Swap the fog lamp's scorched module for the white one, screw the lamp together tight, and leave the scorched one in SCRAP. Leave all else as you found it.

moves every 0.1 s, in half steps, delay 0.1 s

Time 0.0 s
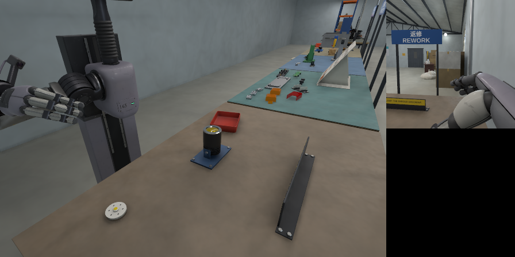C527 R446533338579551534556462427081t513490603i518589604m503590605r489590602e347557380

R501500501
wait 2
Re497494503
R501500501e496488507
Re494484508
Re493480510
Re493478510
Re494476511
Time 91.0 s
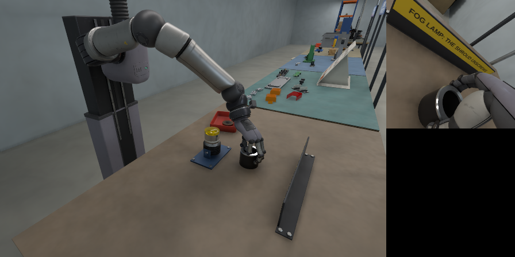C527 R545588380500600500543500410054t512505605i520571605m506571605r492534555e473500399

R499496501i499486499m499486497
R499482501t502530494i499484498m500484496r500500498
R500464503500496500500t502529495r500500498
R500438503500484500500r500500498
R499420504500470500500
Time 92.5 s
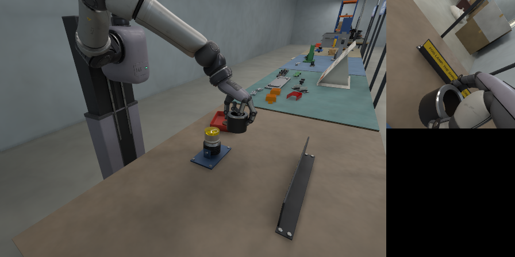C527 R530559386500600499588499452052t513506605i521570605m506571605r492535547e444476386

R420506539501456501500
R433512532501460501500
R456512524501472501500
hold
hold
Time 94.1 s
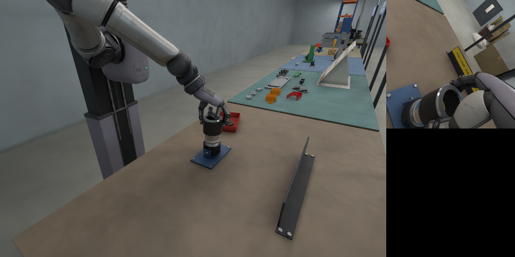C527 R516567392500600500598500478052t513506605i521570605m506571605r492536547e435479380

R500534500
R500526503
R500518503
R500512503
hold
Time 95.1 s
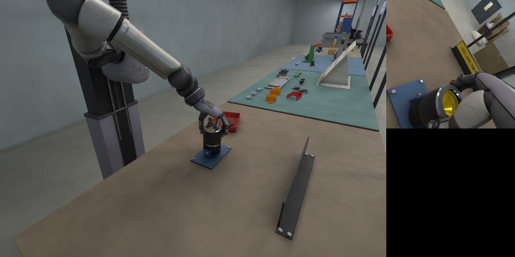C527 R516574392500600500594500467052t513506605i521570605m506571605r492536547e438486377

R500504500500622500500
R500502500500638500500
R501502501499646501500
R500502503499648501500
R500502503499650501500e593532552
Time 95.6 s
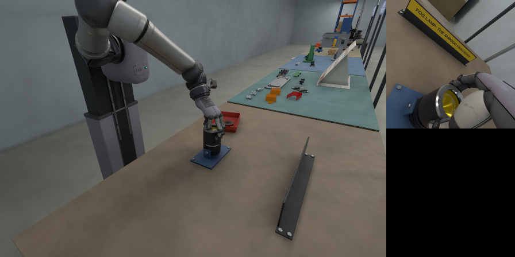C527 R517574392500600501534500406052t512505605i521569605m506570605r492536547e453488384

R499502504499650501500
R499502504500650500500
R499502504500648500500
R499502504500648500500
R500502506501648501500t504531494i497485498r500501499
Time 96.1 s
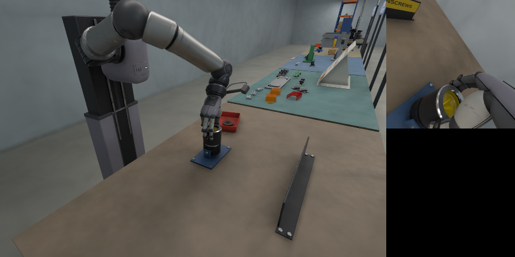C527 R516575392501600500438500422052t511506604i521569605m506570605r492536547e467496392

R500502506501650501500
R501502507501650501500
R501502507500648500500
R503502506501648499500
R501502504501648499500t503529495
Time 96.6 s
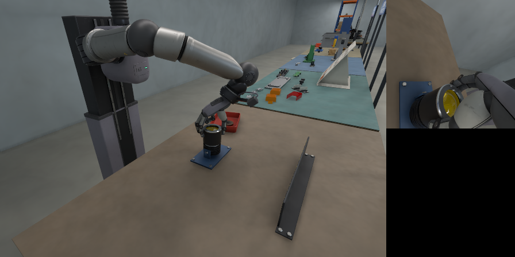C527 R516575392501600499401501511052t513507604i520571605m505571605r492536546e471507394

R503502503501650499500
R503502503501650501500
R503502503501650501500
R503504503503650500500e409496424
R504502501501650499500
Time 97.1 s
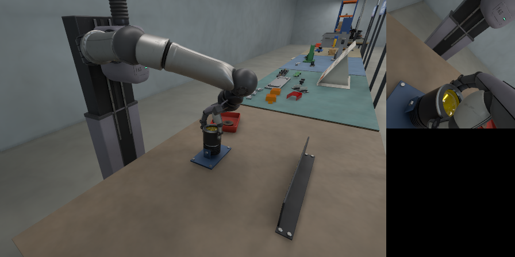C527 R516575392500600499448501585052t514507605i520571605m505571605r492536546e464509386

R503502500501648499500
R503502500501634499500
R503502500501612499500t500529495i498483498
R503502500501574499500
hold
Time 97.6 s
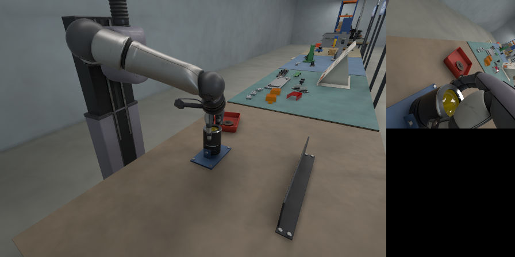C527 R516575392500600500539500592052t514506605i520571605m505571605r492536546e442504373

hold
R503502500500506500500
hold
hold
Rt499529495
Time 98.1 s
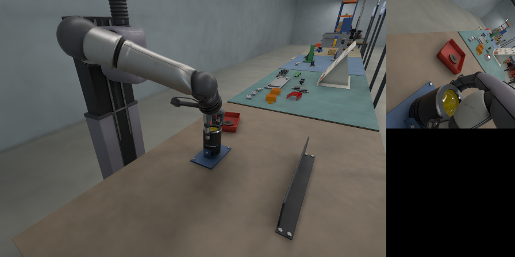C527 R516575392500600500545500589052t514506605i520570605m505571605r492536546e440503373

Rt499515499i499492500m500492500
Rt501500500i500499500m500499500
Rt500499500i500501500m500501500
Rt500498500i500503500m500503500
Rt500497500i499503500m500504500
R500500503t499493500i499507500m500508500r500499502
Rt499493500i499509500m500507500r500499504
Ri500506500r500499504
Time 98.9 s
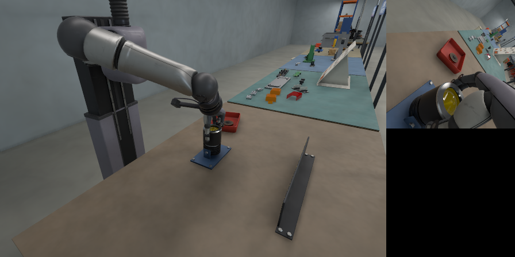C527 R517575392500600500545500589066t514499605i520578605m506578605r492536547e440504373

Rt499499500i500502500r500499505
Ri500499500r500499504
R500498503500486500500r500499504
R499498501500460500500
R499498501500426500500
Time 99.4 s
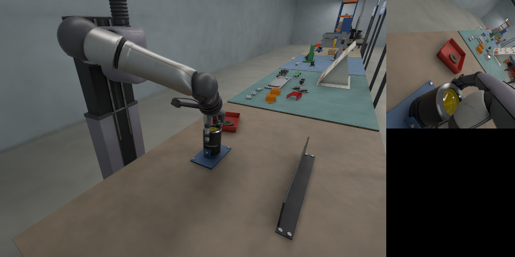C527 R516575392500600500542500591072t513497605i520581605m506581605r492534554e442504373

R500498503500396500500r500500501
R500496503500376500500
R499496504500364500500
R499496504500360500500
R499496504499360501500
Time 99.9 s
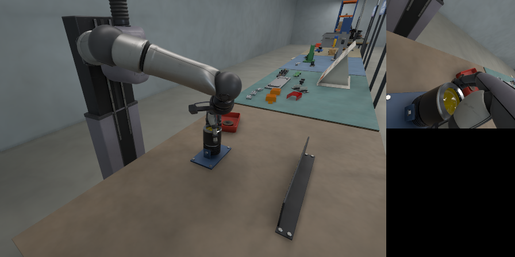C527 R516575392501600500479501598072t513497605i520581605m506581605r492534556e455508379

R499496504499360501500
R499496504499360501500
R499496504499360501500
R499496501499360501500
R499496501499360501500
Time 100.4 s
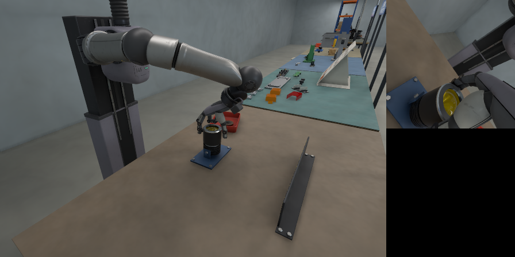C527 R516575392501600500404501529072t513497605i520581605m506581605r492534556e470508392

R499498501499360501500
R500498503499360501500
R500498503499360501500
R500498503499360501500
R499498501499360501500
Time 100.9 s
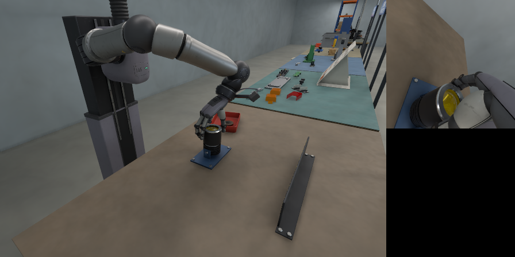C527 R516575392501600499422500438072t513497605i520581605m506581605r492534556e468499392

R499498501501360501500
R497498503501360501500
R499498504500360500500
R499498504500358500500e420478450
R499498504499360501500
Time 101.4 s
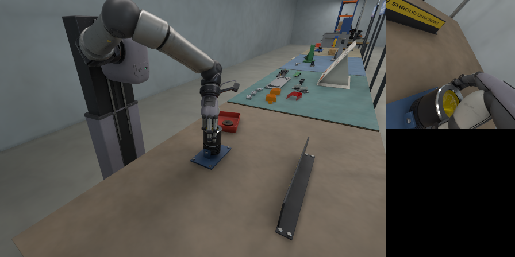C527 R516575392500600500507500400072t513497605i520581605m506581605r492534556e456491384

R499498504499360501500
R499498504499368499500
R499498504499382499500
R499498504499412499500
R500498503499446499500
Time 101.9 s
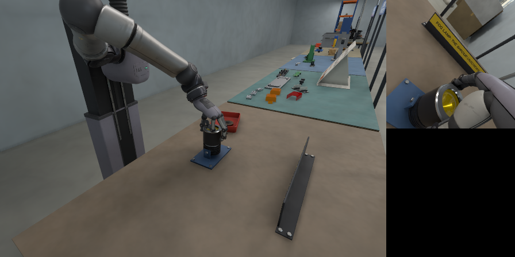C527 R516575392500600500582500443072t513497605i520581605m506581605r492534556e439490376

R500498503
R501498501500492500500
hold
hold
R500498503t500504500i500496500m500496500
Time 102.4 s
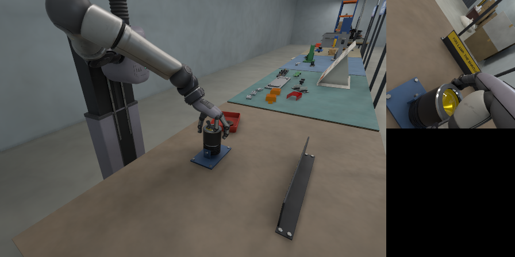C527 R516575392500600500591499458072t513497605i520581605m506581605r492534556e437490375

Rt500505500i500495500m500495500e496506496
Ri500495500m500495500
Rt500504500i500495500m500495500
Rt500504500i500495500m500495500
Rt500504500i500495500m500495500
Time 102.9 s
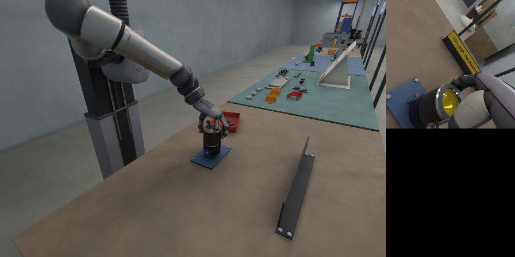C527 R516575392500600500591500457059t513503605i520574605m505574605r492534556e437490375

Rt500504500i501500500m500495500
Rt500501500i500499500m500499500
Rt500510500i499495500m500496499r500500499
Rt501520498i499489499m500491498r500500497
R500498503500504500500t501527496i499486499m500487497
R500498503500526500500
R500498503500556500500t502527496i499485499m500486498r500500498
